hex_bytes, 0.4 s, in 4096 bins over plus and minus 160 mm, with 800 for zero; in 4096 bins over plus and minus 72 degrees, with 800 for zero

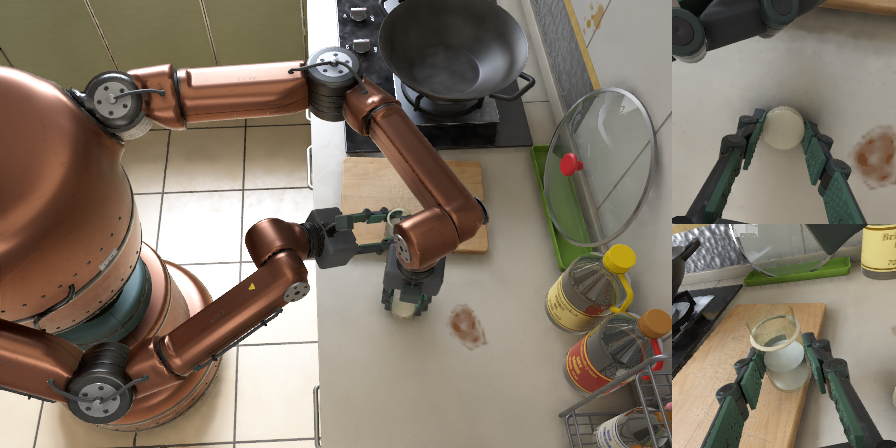R 116 989 540, 84 41 35, 39 0 -92, 45. L 128 1046 409, 0 100 0, 98 1 -19, 43. Camera 1071, 0 87 49, 100 0 0

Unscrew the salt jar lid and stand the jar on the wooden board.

800800800800800800BD67FD7FC800800800800848
